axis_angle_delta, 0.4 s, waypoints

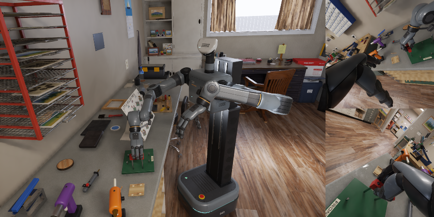R 632 158 858, 1 1 -100, 33 94 1, 14, tips 17 31 123, 25 61 124, 6 61 124, -14 60 121. L 438 364 1074, 0 0 -100, -100 0 0, 96, tips 17 13 122, 29 -106 123, 6 -107 125, -18 -107 121. Base. Camera 902 1078 1568, -38 -83 -41, -90 43 -4

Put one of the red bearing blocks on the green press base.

right position: 0.0 0.0 -4.0; gripper: 0.0; thumb: 0.3 3.0 -1.2; index: -0.1 -1.7 -0.7; middle: 0.0 -1.3 -0.6; ring: 0.0 -0.3 -0.1
base: 0.0 0.0 0.0
